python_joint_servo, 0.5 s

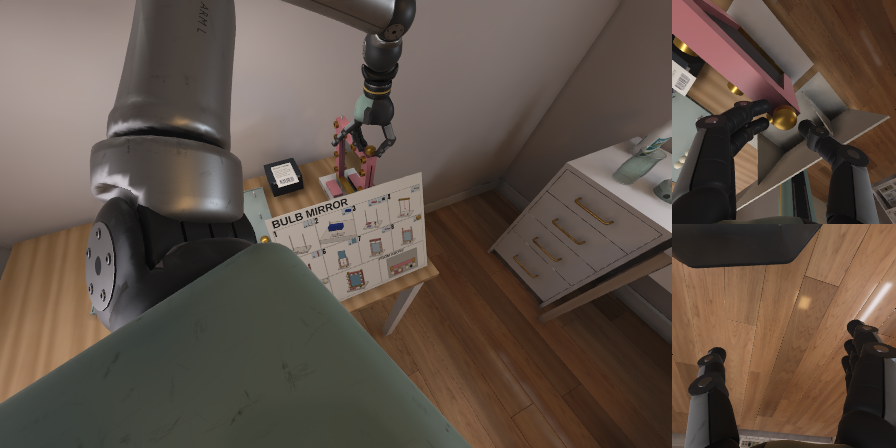R joints 10 25 -115 39 -2 -18 111, 92 -351 370, 0 -12 -99, 100 4 -1, 126, tips 0 -79 143, 23 77 145, 0 78 144, -23 78 145. L joints -42 137 24 91 -60 32 -120, 551 430 1057, 0 0 -100, 38 -92 0, 34, tips 0 26 145, 23 -24 146, 0 -25 147, -23 -93 137. Torso joints 767. Base. Head 49 53. Camera 102 56 1486, 40 45 -80, 75 -66 0
right.servo_j([0.181, 0.444, -2.013, 0.680, -0.029, -0.312, 1.940])
right.gripper.move(0.126)
right.move_thumb(0.000, -0.079, 0.143)
right.move_index(0.023, 0.077, 0.145)
right.move_middle(0.000, 0.078, 0.144)
right.move_ring(-0.023, 0.078, 0.145)
left.servo_j([-0.737, 2.391, 0.424, 1.592, -1.054, 0.558, -2.101])
left.gripper.move(0.034)
left.move_thumb(0.000, 0.026, 0.145)
left.move_index(0.023, -0.024, 0.146)
left.move_middle(0.000, -0.025, 0.147)
left.move_ring(-0.023, -0.093, 0.137)
torso.move(0.767)
base.move(0.000, 0.000, 0.000)
head.move(0.849, 0.921)

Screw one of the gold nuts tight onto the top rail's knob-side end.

right.servo_j([0.181, 0.443, -2.013, 0.680, -0.029, -0.312, 1.940])
right.move_thumb(0.000, -0.080, 0.143)
left.servo_j([-0.829, 2.329, 0.607, 1.546, -1.202, 0.487, -1.042])
left.gripper.move(0.031)
left.move_thumb(0.000, 0.025, 0.145)
left.move_middle(0.000, -0.023, 0.147)
left.move_ring(-0.023, -0.102, 0.130)
head.move(0.847, 0.921)
